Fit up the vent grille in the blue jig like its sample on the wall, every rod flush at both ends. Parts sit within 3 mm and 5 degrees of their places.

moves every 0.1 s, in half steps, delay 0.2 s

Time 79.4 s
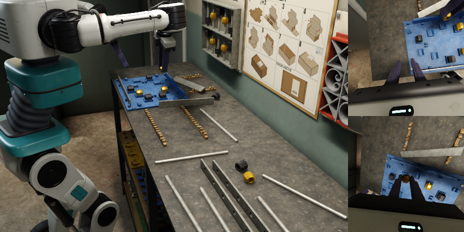C526 R482623620490594534532535412027e498551524 L441624645536593511528500404035e346547660

R501526502
hold
hold
hold
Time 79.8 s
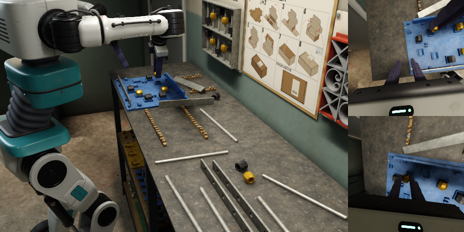C526 R479629623489592537526538411027e497555525 L441624645536593511528500404035e346547660

hold
R500514497501500502500
R500528497
R500532497
R500526500
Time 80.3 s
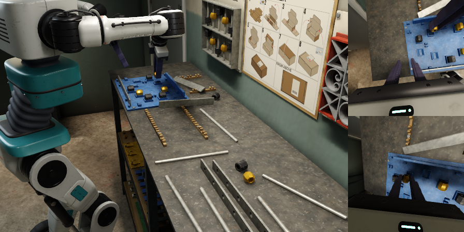C526 R479631623489592537526539412027e497556524 L441624645536593511528500404035e346547660

R500514500
hold
hold
hold
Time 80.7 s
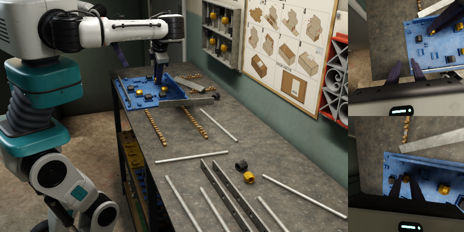C526 R479636622489592537526539412027e497558525 L441624645536593511528500404035e346547660

R500500500498500501510
R500500500498500501509
R500500500500500500500
hold
hold
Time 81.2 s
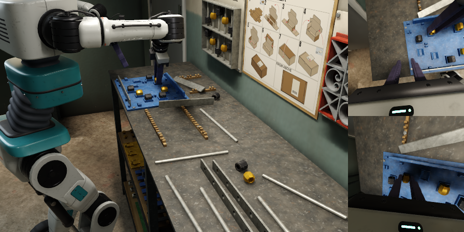C526 R479636622488592536526538411027e497558525 L441624645536593511528500404035e346547660

R500500500
hold
hold
R500476500
R500450497500498500488
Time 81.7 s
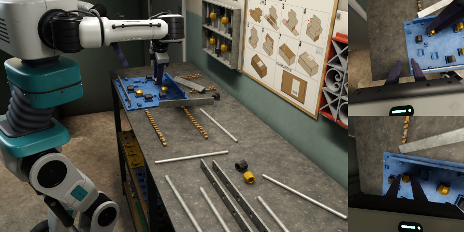C526 R479636622489592537526538411036e497558525 L441624645536593511528500404035e346547660

R504432480499496498500
R511430457497490497500e516456460
R516452429497484497500e522464437
R520480404496478495500
